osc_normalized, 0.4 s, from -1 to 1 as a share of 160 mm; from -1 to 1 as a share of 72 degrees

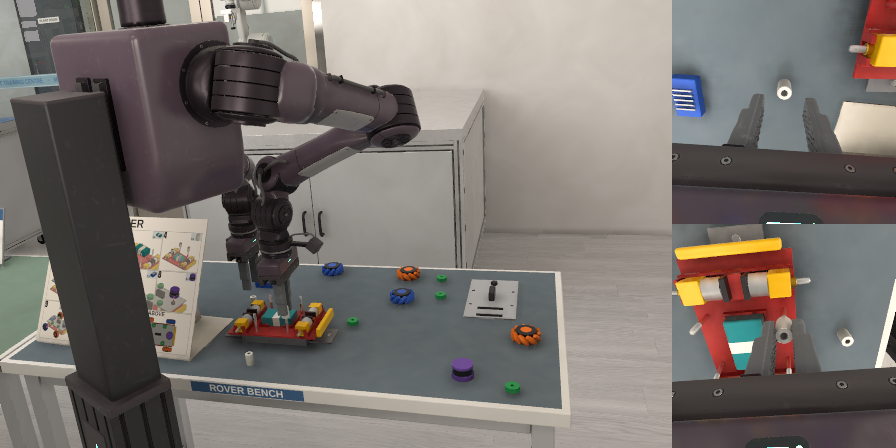R 270 12 891, 0 -1 -100, -88 -48 0, 14. L 351 232 866, 0 0 -100, -91 -42 0, 36. Base. Camera -490 -967 1482, 65 69 -32, 70 -71 -9

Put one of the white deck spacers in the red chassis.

[-0.004, -0.001, -0.109, 0.000, 0.000, 0.000, 1.00, 0.000, 0.000, 0.000, 0.000, 0.000, 0.000, 0.34, 0.000, 0.000, 0.000]
